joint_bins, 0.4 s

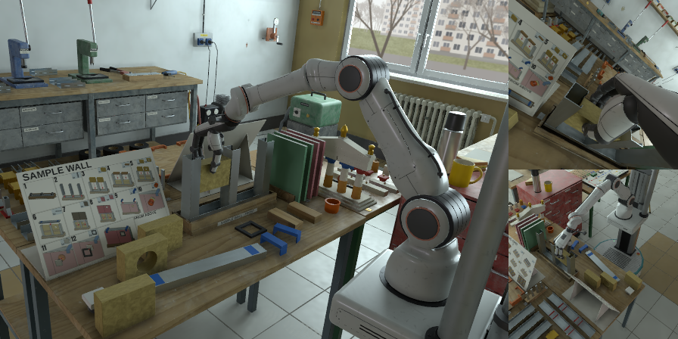R joints 7 37 78 -7 32 -10, 827 -64 218, 1 -1 -100, 100 -9 1, 41, tips 21 34 176, 33 96 178, 9 96 178, -14 61 79, -31 59 72. Torso joints 524. Base. Camera -141 936 759, 56 -74 -36, -77 -63 9

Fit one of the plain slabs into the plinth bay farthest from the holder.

128 142 135 135 104 133 50 128 128 128 128 128 128 128 128 128 128 128 128 128 128 128 128 128 128 128
